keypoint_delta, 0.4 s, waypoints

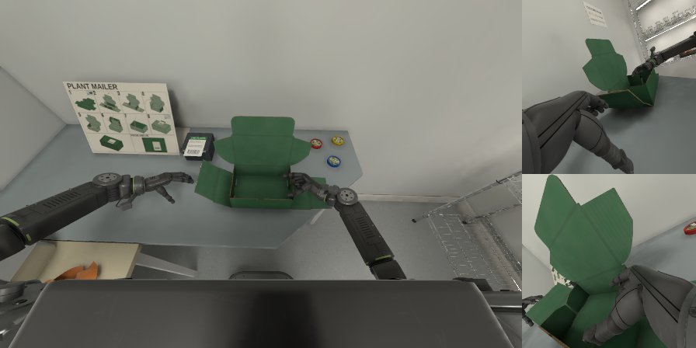R 103 566 335, -97 20 -10, -9 4 99, 54, tips 16 -7 103, 13 82 106, 6 37 62, -8 34 55, -18 33 50. L -288 560 302, 54 84 -4, -67 40 -63, 81, tips 12 10 103, 17 -89 104, 3 -90 105, -11 -90 102, -23 -86 87. Base. Head 0 56. Camera 638, 0 83 56, 100 0 0

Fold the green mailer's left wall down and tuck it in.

R501510500499497504500498495t487502499i492498499m499500500r500500500l500500500 L550489499518499513513481505t500500499i499500500r500500500l500498499 B500500500
